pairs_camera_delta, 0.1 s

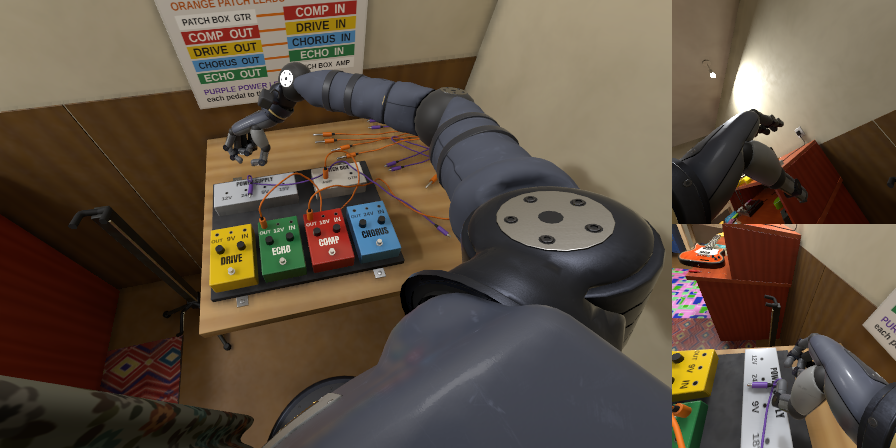R -210 -138 701, -13 86 49, -96 -23 15, 10, tips 17 29 106, 18 65 108, 7 43 74, -10 40 66, -21 39 59. L -528 106 299, -58 -24 78, 34 80 50, 96, tips 15 12 123, 21 -106 124, 4 -106 125, -13 -107 122, -28 -104 102. Base. Head -42 55. Camera 605, 0 -57 -82

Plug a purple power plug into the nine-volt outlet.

R: position x=-10 y=+4 z=-5 rotation rx=+0.5 ry=-3.4 rz=+1.2 grip=+1 thumb thumb_x=+0 thumb_y=+0 thumb_z=+0 index index_x=-1 index_y=+0 index_z=+0 middle middle_x=+0 middle_y=+0 middle_z=+0 ring ring_x=+0 ring_y=+0 ring_z=+0 little little_x=+0 little_y=-1 little_z=+0 | L: position x=+0 y=+0 z=+0 | base forward=+0 left=+0 turn_left=+0.0
